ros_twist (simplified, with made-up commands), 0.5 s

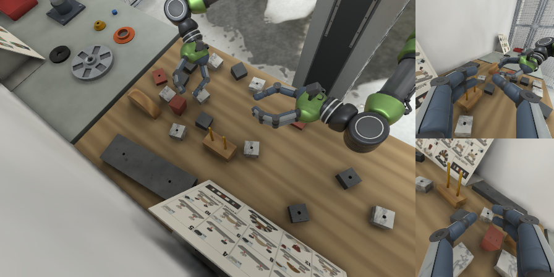R 476 -225 118, 81 45 -36, 58 -67 47, 26, tips 0 -22 146, 12 20 147, -12 20 147. L 437 2 205, 55 -83 -9, -83 -55 0, 25, tips 0 22 146, 12 -21 147, -12 -20 146. Base. Camera 721 174 739, -23 -36 -91, -66 74 -13

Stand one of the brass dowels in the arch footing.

right_twist: {linear: {x: 0.018, y: 0.143, z: -0.013}, angular: {x: 0.77, y: 0.05, z: -0.05}}
right_gripper: {position: 0.026}
right_thumb: {thumb_x: 0.000, thumb_y: 0.000, thumb_z: 0.000}
right_index: {index_x: 0.000, index_y: 0.000, index_z: 0.000}
right_middle: {middle_x: 0.000, middle_y: 0.000, middle_z: 0.000}
left_twist: {linear: {x: -0.001, y: 0.000, z: 0.001}, angular: {x: 0.00, y: 0.00, z: 0.00}}
left_gripper: {position: 0.026}
left_thumb: {thumb_x: 0.000, thumb_y: 0.000, thumb_z: 0.000}
left_index: {index_x: 0.000, index_y: 0.000, index_z: 0.000}
left_middle: {middle_x: 0.000, middle_y: 0.000, middle_z: 0.000}
cmd_vel: {linear: {x: 0.000, y: 0.000}, angular: {z: 0.000}}
